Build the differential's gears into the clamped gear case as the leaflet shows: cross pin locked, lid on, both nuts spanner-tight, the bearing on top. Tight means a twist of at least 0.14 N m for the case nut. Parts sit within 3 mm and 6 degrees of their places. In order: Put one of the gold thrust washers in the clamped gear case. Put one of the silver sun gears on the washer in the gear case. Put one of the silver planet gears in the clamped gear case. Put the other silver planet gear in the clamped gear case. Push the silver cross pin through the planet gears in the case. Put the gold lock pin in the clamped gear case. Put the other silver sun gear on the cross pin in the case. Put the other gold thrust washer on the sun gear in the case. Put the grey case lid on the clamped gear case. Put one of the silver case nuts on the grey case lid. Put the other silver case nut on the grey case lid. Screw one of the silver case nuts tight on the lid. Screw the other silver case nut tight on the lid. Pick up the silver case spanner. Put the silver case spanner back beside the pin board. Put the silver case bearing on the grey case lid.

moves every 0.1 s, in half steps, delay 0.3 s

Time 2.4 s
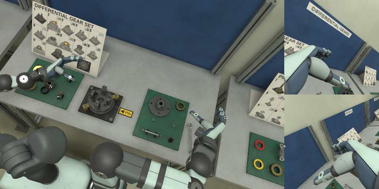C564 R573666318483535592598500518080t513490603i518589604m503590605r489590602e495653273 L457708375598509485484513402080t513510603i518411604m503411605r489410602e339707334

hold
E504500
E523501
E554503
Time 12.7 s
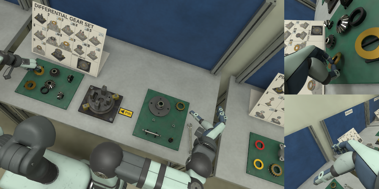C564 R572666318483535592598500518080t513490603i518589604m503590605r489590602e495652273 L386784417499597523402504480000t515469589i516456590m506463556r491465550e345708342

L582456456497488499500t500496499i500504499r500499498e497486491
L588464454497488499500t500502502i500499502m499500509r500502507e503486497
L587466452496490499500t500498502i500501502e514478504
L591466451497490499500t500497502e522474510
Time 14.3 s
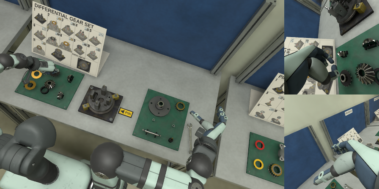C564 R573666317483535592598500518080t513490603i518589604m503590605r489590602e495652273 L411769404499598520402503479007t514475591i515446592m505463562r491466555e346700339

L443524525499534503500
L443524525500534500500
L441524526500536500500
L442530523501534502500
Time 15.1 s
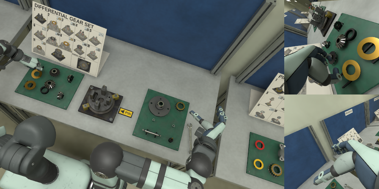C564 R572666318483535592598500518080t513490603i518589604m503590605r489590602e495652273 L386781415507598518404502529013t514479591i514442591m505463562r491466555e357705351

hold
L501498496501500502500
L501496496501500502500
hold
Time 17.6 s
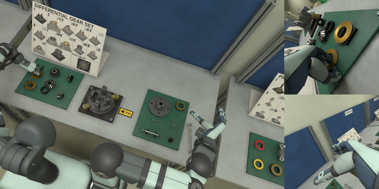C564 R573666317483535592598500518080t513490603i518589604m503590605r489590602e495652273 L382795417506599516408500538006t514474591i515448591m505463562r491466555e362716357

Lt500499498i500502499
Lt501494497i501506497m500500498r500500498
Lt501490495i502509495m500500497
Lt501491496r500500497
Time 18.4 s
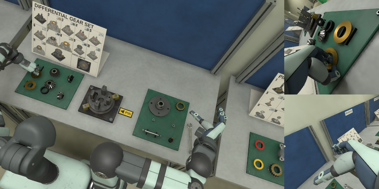C564 R572666317483535592598500518080t513490603i518589604m503590605r489590602e495652273 L381795417506599516408499538002t514472590i516452590m505463559r491466552e362716357

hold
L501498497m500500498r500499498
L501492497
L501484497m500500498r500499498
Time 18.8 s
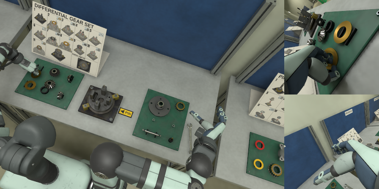C564 R572666317483535592598500518080t513490603i518589604m503590605r489590602e495652273 L381795417506599516408499538002t514472590i515452590m505463556r491466550e362716356

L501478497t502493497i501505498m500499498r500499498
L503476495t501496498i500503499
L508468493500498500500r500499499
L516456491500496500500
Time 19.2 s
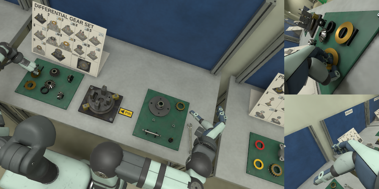C564 R572666318483535592598500518080t513490603i518589604m503590605r489590602e495652273 L381793417506599516408499538002t514472590i515452591m505463554r491465548e362714356

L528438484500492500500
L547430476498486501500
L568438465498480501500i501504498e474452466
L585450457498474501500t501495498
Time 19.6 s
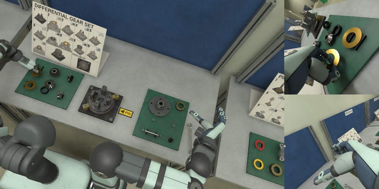C564 R572666318483535592598500518080t513490603i518589604m503590605r489590602e495652273 L385784415505599516406499535003t515472590i515452591m505462553r491464547e360707353

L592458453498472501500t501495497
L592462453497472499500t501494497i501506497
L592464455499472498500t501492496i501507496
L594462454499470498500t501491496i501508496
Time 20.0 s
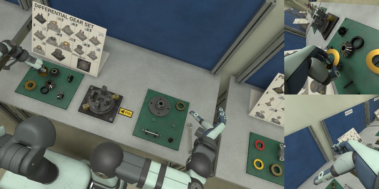C564 R572666317483535592598500518080t513490603i518589604m503590605r489590602e495652273 L401773407502599515402499518003t515472590i516452592m505462553r491464547e354698346

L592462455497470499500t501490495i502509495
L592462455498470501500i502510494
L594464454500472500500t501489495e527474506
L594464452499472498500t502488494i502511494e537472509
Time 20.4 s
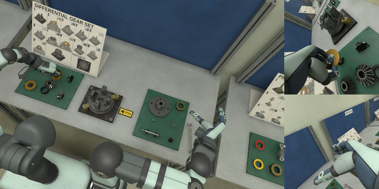C564 R572666317483535592598500518080t513490603i518589604m503590605r489590602e495652273 L423764397499599514400500494002t515472590i516452592m505462553r491464547e353694343

L594464452497470499500e551466513
L592466455497470499500
L594472454499470498500
L596480451499470498500
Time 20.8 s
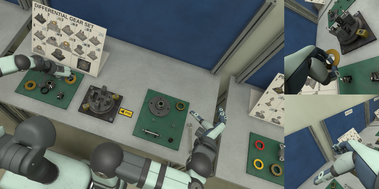C564 R572666317483535592598500518080t513490603i518589604m503590605r489590602e495652273 L443757388496599513404500473002t515472591i515452592m505462553r491464547e361687344

L596490451498470501500t501488494i502510494
L596502451498470501500t501490495i502509495
L587514456499472498500t501492496i501507496
L566528465499478498500t501494497i501505497
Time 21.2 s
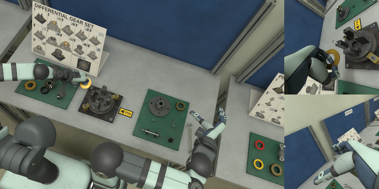C564 R573666317483535592598500518080t513490603i518589604m503590605r489590602e495652273 L463754378494599511412499452002t515472591i515452592m505462553r491464547e380678346

L534538480499488498500e557512513
L506536494e525520517
L496522499e508514512
L496506499500500500500e503506503
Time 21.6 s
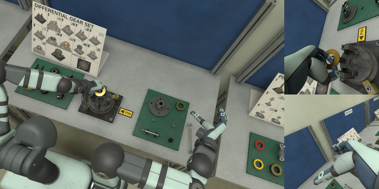C564 R573667317483535592598500518080t513490603i518589604m503590605r489590602e495652273 L475759372493599509419500441002t515472591i516452592m505462553r491464547e399676347

Le503502501
hold
L497500499503500501500
L495512497508500504500
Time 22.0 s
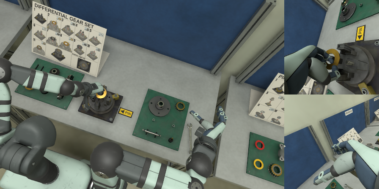C564 R573666317483535592598500518080t513490603i518589604m503590605r489590602e495652273 L475762372493599509419500441002t515472591i516452592m505462553r491464547e400677348

L494522496508500506500
L496534495506500504500
L497542497
L497546499
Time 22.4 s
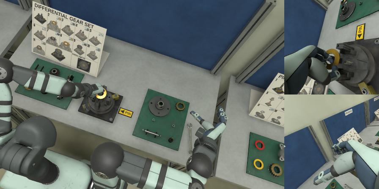C564 R573666317483535592598500518080t513490603i518589604m503590605r489590602e495652273 L475766372490599513419500441002t515472591i516452592m505462553r491464547e402677348

L497542499
L497534499
L497528499
L497522499
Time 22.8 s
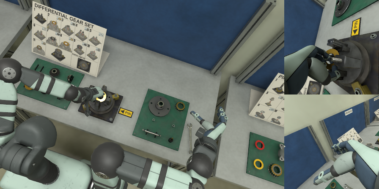C564 R573666317483535592598500518080t513490603i518589604m503590605r489590602e495652273 L475774372489598514419500441002t515472591i516452592m505462553r491464547e406682351

L496516499t501494498i501506497
L496514499t501493497i501507496
L496516499499500498500t501492497i501508496
L497514499496500495500t501490495i501509495
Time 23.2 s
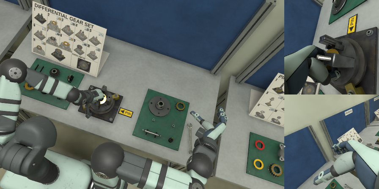C564 R573666317483535592598500518080t513490603i518589604m503590605r489590602e495652273 L475779372490598514419500441002t515472591i516452592m505462553r491464547e408685353

L498510501492500494500t502489495
L498510501489500493500t502488494i502510494
L498508501491500492500
Le486516509
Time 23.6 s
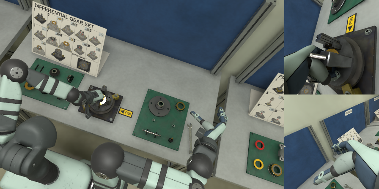C564 R573666317483535592598500518080t513490603i518589604m503590605r489590602e495652273 L475782372492599511419500441002t515473591i515452591m505462553r491463547e407687355

hold
hold
hold
Lt501492496i501507496
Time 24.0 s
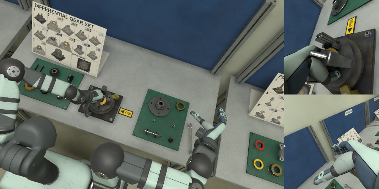C564 R573666317483535592598500518080t513490603i518589604m503590605r489590602e495653273 L475782372495600507419500442002t515473591i516453591m505462553r492463547e404689356

L496504499t500498499i500502499
Lt500501500i500499500
hold
Lt500501500i500499500
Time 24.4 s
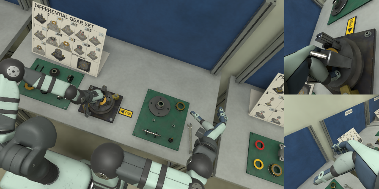C564 R573666317483535592598500518080t513490603i518589604m503590605r489590602e495653273 L475782372495600507419501442002t515473591i516453591m505462553r492463547e404689356

Lt500502500i500499500
Lt500505500i499496500
Lt500508501i499492500m500501503r500502503
Li499493500m500501506r500501503
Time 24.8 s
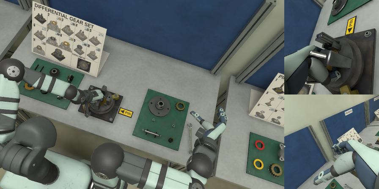C564 R573666317483535592598500518080t513490603i518589604m503590605r489590602e495653273 L475782372495600507419500442005t515475591i516451591m505462553r492463547e404689356

Lt499504499i499495500m500501507r500501506
L496500499m500500505r500501506
L497490499t499500498m500500504r500503508
L497478499t500499499r500502508
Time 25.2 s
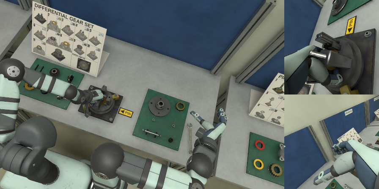C564 R573666317483535592598500518080t513490603i518589604m503590605r489590602e495653273 L475782372495600507419500441016t514482591i515444591m505464559r492465551e404689356

L497470499t500498499
L495462497t500497500r500500504
L495446497t500497500r500500503
L496428499r500501501
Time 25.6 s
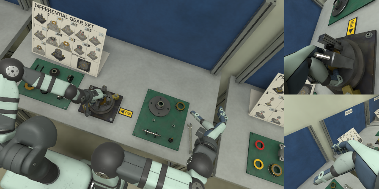C564 R573667317483535592598500518080t513490603i518589604m503590605r489590602e495653273 L475779372495600507419500441015t514481590i515443591m505464562r492467559e403687355

L499414498r500500497
L499416498t500499501r500499494
L499428498r500499495e480472477
L499448498e487484485
